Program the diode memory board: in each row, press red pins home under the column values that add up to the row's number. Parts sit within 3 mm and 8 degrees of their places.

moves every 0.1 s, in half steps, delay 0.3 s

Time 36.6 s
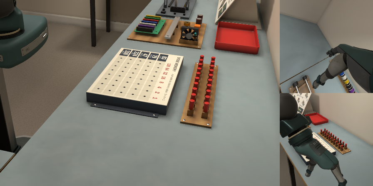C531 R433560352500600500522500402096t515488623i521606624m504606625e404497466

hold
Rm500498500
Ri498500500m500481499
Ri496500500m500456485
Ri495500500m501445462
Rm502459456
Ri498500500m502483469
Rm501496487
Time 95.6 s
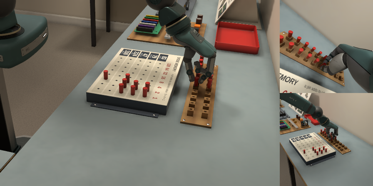C531 R544604443500600500592500460000t515536624i516557625m507544573e445508482

R430462491500506500500m500500497
R407476488500510500500m500500497
R398490489500510500500
R399500487500510502500t502513495m500500497
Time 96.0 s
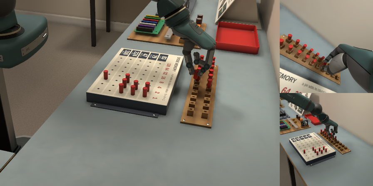C531 R541598443500600500591500459000t515537624i516557625m507544569e441504483

R403502488500512502500
R417504488502512502500m500500497
R433506489500508502500
R457512492500506502500
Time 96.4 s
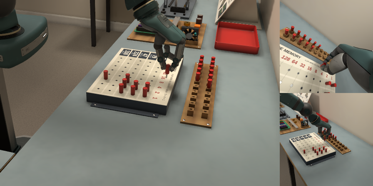C531 R521595441501600500588499453000t515537624i516557625m507544566e427496487

R474516495
R489512496
R496506497
hold
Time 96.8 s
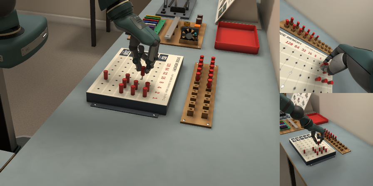C531 R507596439500600500585500447000t515537623i516557625m507544563e419493489

hold
R500502500
R500506500
R500512500
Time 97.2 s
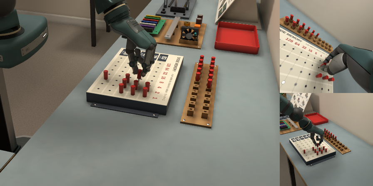C531 R506598439500600500585500447000t515537623i516557625m507544563e419493489

R498516502
R498514502
R496508501
hold
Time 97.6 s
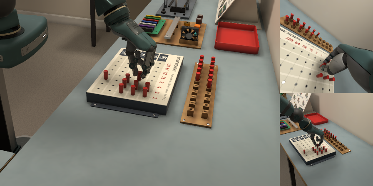C531 R506599439500600500585500447000t515537623i516557625m507544563e420493488

hold
hold
R500508500t504519493i504479491m500501500
R500512500t504521492i504478490
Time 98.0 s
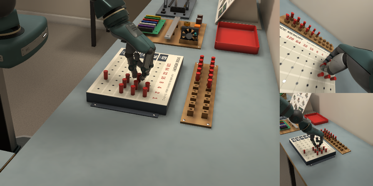C531 R505600439500600500585500447000t515537623i516557625m507544563e420493488

R500518500i504478490
R498522502t503522491
R498520502
Rt504522491i503478490
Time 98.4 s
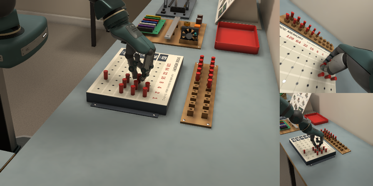C531 R505601439500600500585500447000t515537623i516557625m507545563e421493488

hold
hold
R500508500t502511496i502489496
R500506500t501500500i501500500
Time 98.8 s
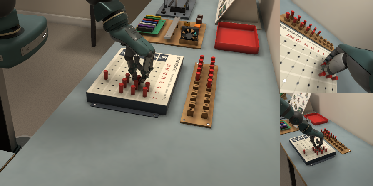C531 R505602439500600500585499447000t515537623i516556625m507545563e421494487

R500502500t500498500i500502500
R500496500i500502500
R500480498
R506466499
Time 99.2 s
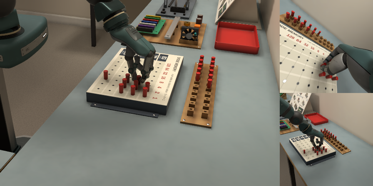C531 R505602439500600500585500447001t514535624i516557625m507545563e421494487

R535464500500496500500
R569470503500492500500t501500500m500500501
R597484504500490500500t501499500i500501500m500498504
R609494506500488500500i499502500m500497505
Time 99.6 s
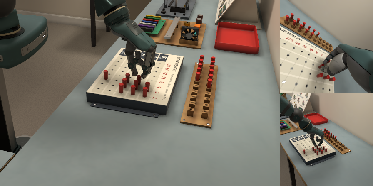C531 R506598439500600500585500447003t514534624i516559625m507545563e420493488

R615500508500488500500t500498501m499500505
R615502508500490498500m499500504
R608504508500490498500
R600510507498492498500m500500502
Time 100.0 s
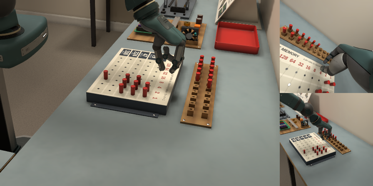C531 R526595440499600500589501454003t515534624i516560625m507543567e429497485

R576524506498494498500m500500502
R548538505500496498500m500500502
R524538503m500500502
R510530502m500500502
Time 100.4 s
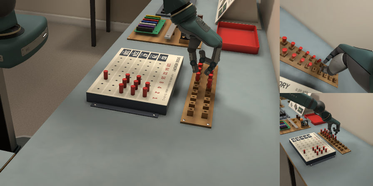C531 R548596441499600500592501460005t515532624i515561625m506543571e444507482

R502516500m500500502
R498506502
hold
hold
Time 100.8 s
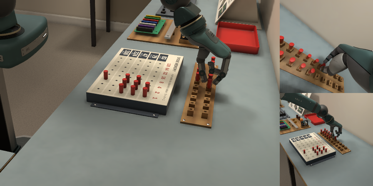C531 R552603441500600500592500461005t515532625i515561625m506543573e451513480

Rt500506500i500496501
hold
Rt500506500i500495500
Rt501503499i501495498
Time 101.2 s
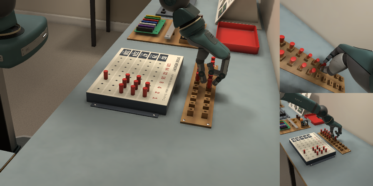C531 R552604441500600500592500461005t515532625i515561625m506543574e451513480

Rt501508497i502490496m500500498
Rt502514494i503485494m500500497
R500496500t502517494i503484494m500500497
R498478500m500500497
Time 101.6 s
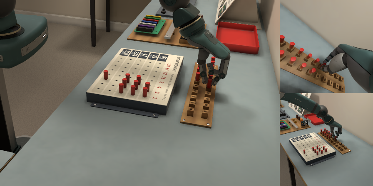C531 R552604441500600500592500461000t515536625i516558626m506543574e451513480

R492458500500500500500t502515495m500500497
R460454505500502500500m500500497
R427462508500504500500m500500497
R402478512500506500500
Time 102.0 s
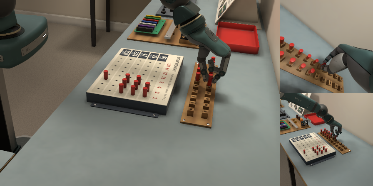C531 R552601441500600500592500461000t515537624i517557626m506543570e450512480

R392492512500506500500m500500497
R388500511500506502500
R388500511500506502500m500500497
R390500512502508502500
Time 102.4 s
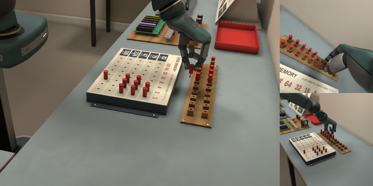C531 R536594443501600500591499458000t515537624i517557625m506543567e439503484

R398500511502508502500
R413504508500508502500m500501499
R430508505500506500500
R453514503
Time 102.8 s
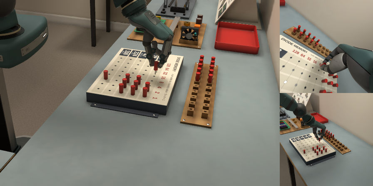C531 R514594446500600500589500453000t515537624i517557625m506543564e423494489

R473516501502502502500
R488512500
hold
R500500500500500500500
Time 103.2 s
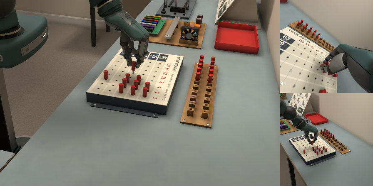C531 R501596448501600500587499450000t515537624i517557625m506544563e413490494

hold
R500500498
R498502498
R498506498t503515495m500501500
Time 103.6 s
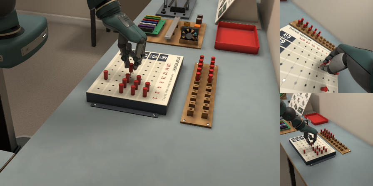C531 R500597448500600500587500450000t515537624i517557625m506544563e413490493

R500512500
R500516500
R498514502
hold
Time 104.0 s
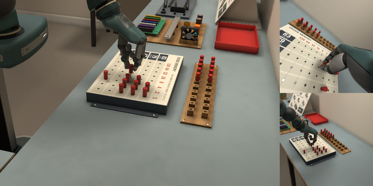C531 R500598447500600500587500450000t515537624i517557625m506545563e413491493

hold
R500504500
hold
hold
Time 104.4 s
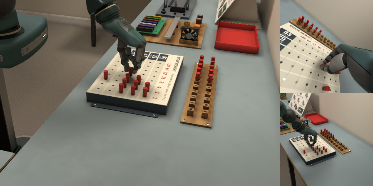C531 R500600447500600500587500450000t516537624i517557625m506545563e415491493

R500506500t504518493i502482493
R500512500t504523491i503477490
R500518500t504523490
R498522500i504477489
R498520500
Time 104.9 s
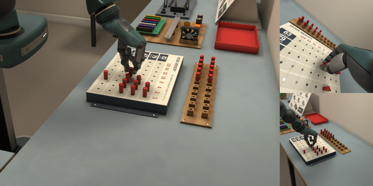C531 R500601447500600500587500450000t516537624i517557625m506545563e415491492

hold
Rt503524490i504478490
hold
Rt502518493i503483493
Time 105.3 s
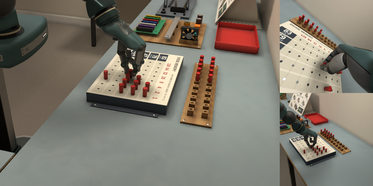C531 R500602447500600500587500450000t517537624i516556625m506545563e416491492

R500508500t501506498i500494498
R500506500t500499500i499501500
R500502500t500497500i500503500
R500496498
R500480498
R506468499
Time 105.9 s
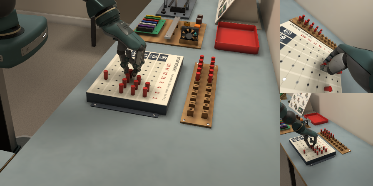C531 R500602447500600500587500450002t517535624i516558625m506545563e416491492

R534464502500496500500
R566470505500492500500
R595484506500488500500t499500500i499501500m500501503
R606494508500488500500t499499500m500498507
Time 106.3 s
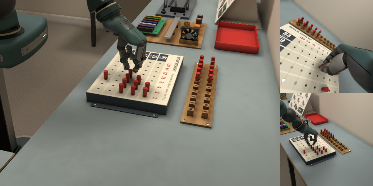C531 R501598447500600500587500450004t516533624i516559625m506545563e414491493

R612500509500488500500i499501500m500498508
R612502511500490498500i500501500m500499504
R610504511500490498500m500501503
R600508509500492498500m500500502
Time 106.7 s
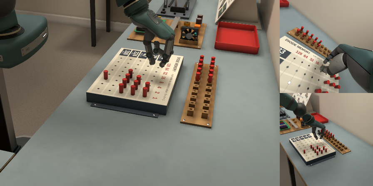C531 R520595448499600500590501457005t516533624i516560625m507544568e424494490

R574524508498494498500m500500502
R546538507498496498500m500500502
R522538504
R508530501m500500502
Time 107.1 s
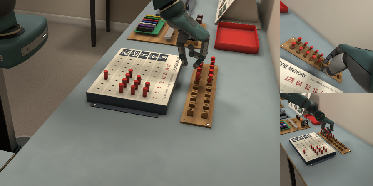C531 R542596450499600500593501463005t516533624i516561625m507544572e439502486

R502516500
R500506500
R500502500500500500500
hold
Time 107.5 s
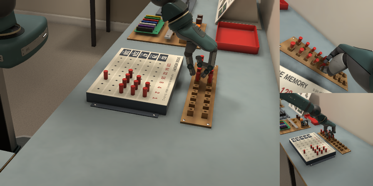C531 R546603450500600500594500465005t516533624i516561625m507544574e446507485

Rt499504500i500496500
hold
Rt500504500i501496500
Rt501500500i500499500
Rt501505498i501494498m500500499
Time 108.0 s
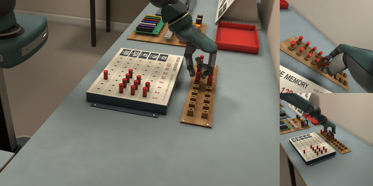C531 R546604450500600500594500465004t515533624i516561625m507544574e446507484

Rt501511496i502488496m500500497
R500496500t501515495i502485494
R498478500m500500497
R492460499m500500497
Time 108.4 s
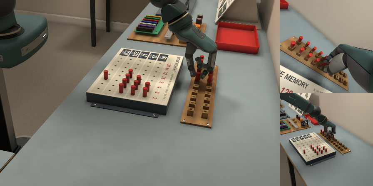C531 R546604450500600500594500465001t515535624i516558625m507544574e446507484

R462454495500504500500m500500497
R430462491500506500500m500500497
R407476488500510500500
R397492486500510500500m500500497
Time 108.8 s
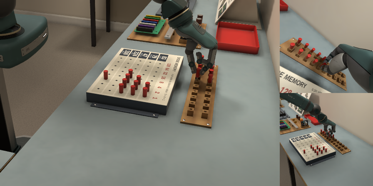C531 R545600450500600500593500465000t515536624i516557625m507544570e444506485

R395500486500512502500
R403502486500510502500t502514495m500500497
R417504486500510502500
R433508489500508502500m500500497
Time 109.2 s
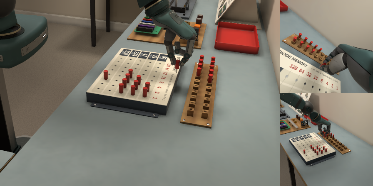C531 R528595448501600500591499459000t515537624i516556625m507544567e431497488

R455512491502506502500
R475516493
R491512496
R496506499500500500500
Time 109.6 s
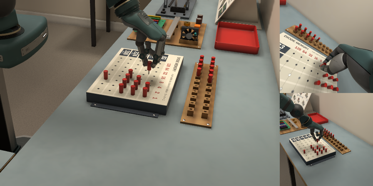C531 R511595446500600500588499453000t515537624i516557625m507544564e419492491

hold
hold
hold
R500504500
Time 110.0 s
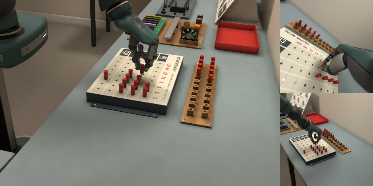C531 R507598446500600500587500451000t515536624i516557625m507544563e419492491

R500512500
R498516502
R498512502
R498508502
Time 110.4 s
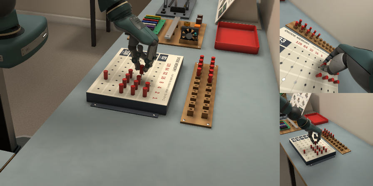C531 R507598446500600500587500451000t515536624i516557625m507544563e419492491

hold
hold
hold
R498504502t503517494i503484494m500501500
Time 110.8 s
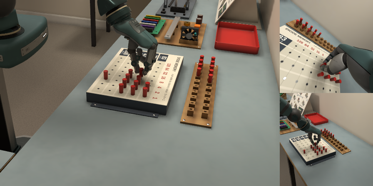C531 R507600446500600500587500451000t515537624i516557625m507544563e420493490

R500510502t503522491i504480491
R500516500i504479491
R500520500t503522491i504478490
R498516500
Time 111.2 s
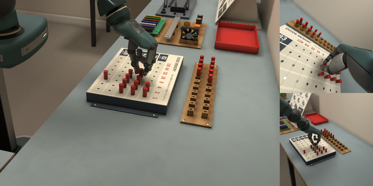C531 R507601446500600500587500451000t515537624i516557625m507545563e420493490

hold
hold
R500506502t503517493i502483493
R500502502t501506498i500494498
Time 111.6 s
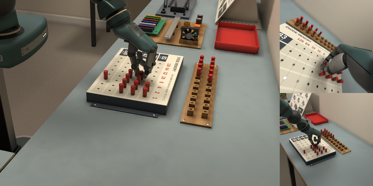C531 R507603446500600500587499451000t515537624i517557625m507545563e421493489

R500500500t500499500i500501500
R500494500t500498500i500502500
R500480500
R506468501
R536464503500496500500
